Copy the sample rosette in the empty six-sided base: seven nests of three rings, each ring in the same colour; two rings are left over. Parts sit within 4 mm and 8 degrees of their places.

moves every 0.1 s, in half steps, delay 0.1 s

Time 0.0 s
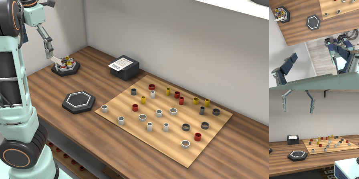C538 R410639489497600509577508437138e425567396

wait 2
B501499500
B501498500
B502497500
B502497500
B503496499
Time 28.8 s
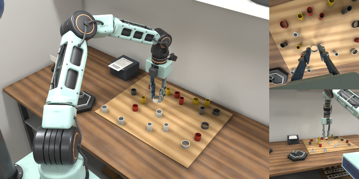C538 R520703504501600501582499443033e450600457

R395500513499478501500
R394500511500476500500
R397498511500476500500e442482477
R395498513499476501500
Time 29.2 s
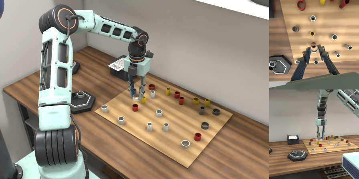C538 R498703507501600501591499458033e437595451

R393500513499476501500
R397500511500478500500
R397500511500478500500
R395500513499478501500e455496481
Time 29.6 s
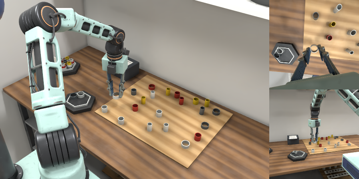C538 R475703509501600501597499474033e427591446

R394502511499478501500
R395502513499478501500
R398502513500480500500
R397504511501482501500
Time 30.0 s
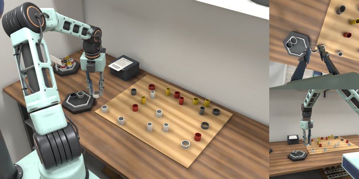C538 R452703512501600500600499491033e418591442

R400508511501482501500e460508486
R415516509500486500500
R432522506499490501500
R456524505500494503500
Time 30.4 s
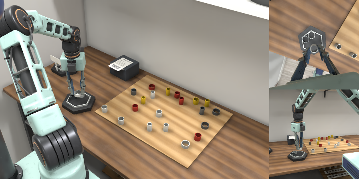C538 R432706515501600500600499502033e410594440

R479524502501496501500
R494516500
hold
hold
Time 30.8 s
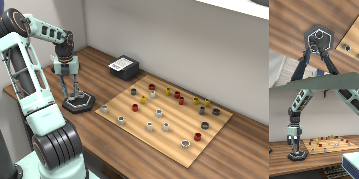C538 R428710515501600501600499505033e409595441

R499506501
R499514501
R500518500
R500518500
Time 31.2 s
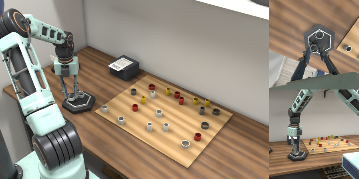C538 R428712516501600501600499505033e409596442

R500518500
R499516501
R497510503
R494506503
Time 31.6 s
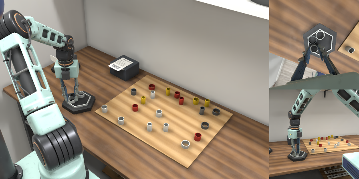C538 R428715516501600501600499505033e409598444

R494502500
R494500500
hold
hold
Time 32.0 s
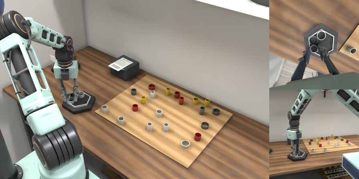C538 R427716516501600501600499505033e408598444

R497500500500500500513
hold
hold
hold
